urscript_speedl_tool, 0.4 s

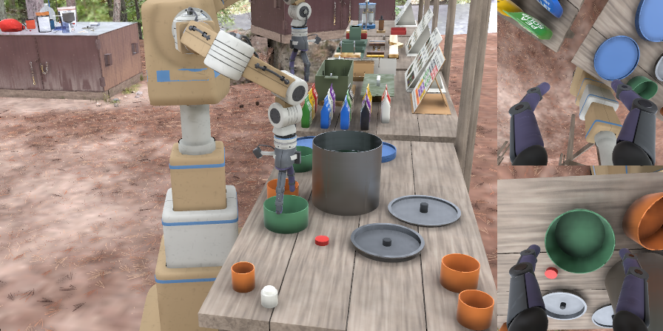R 81 642 1412, 0 100 0, 30 0 95, 126, tips 0 -73 147, 0 72 147. L 177 469 2149, 0 100 0, 39 0 -92, 99, tips 0 58 146, 0 -57 147. Base. Camera 722, -1 36 93, 100 3 0

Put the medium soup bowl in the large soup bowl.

speedl(in_tool([0.000, 0.001, 0.032, -0.02, 0.01, 0.02]), a=5) # right
rq_move(16) # right
set_thumb([0.000, 0.004, 0.000]) # right
set_index([0.000, 0.002, 0.000]) # right
speedl(in_tool([0.000, 0.000, 0.000, 0.00, 0.00, 0.00]), a=5) # left
rq_move(55) # left
set_thumb([0.000, 0.000, 0.000]) # left
set_index([0.000, 0.000, 0.000]) # left
set_base([0.000, 0.000, 0.000])
